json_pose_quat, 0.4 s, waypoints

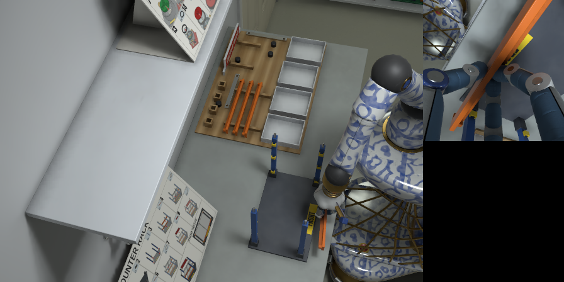R 269 295 95, 7 0 -100, 99 10 7, 3, tips 0 -16 146, 5 3 145, -6 3 145. Base. Camera 287 1074 1684, 21 -50 -84, -96 -28 -8
{"arm": {"position": [0.269, 0.295, 0.095], "rotation": [0.023, 0.669, 0.743, 0.023], "gripper": 0.003, "thumb": [0.000, -0.016, 0.146], "index": [0.005, 0.003, 0.145], "middle": [-0.006, 0.003, 0.145]}, "base": [0.000, 0.000, 0.000]}

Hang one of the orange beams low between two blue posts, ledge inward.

{"arm": {"position": [0.295, 0.294, 0.093], "rotation": [0.019, 0.672, 0.740, 0.019], "gripper": 0.002, "thumb": [0.000, -0.003, 0.139], "index": [-0.010, -0.006, 0.134], "middle": [0.011, -0.006, 0.134]}, "base": [0.000, 0.000, -0.001]}
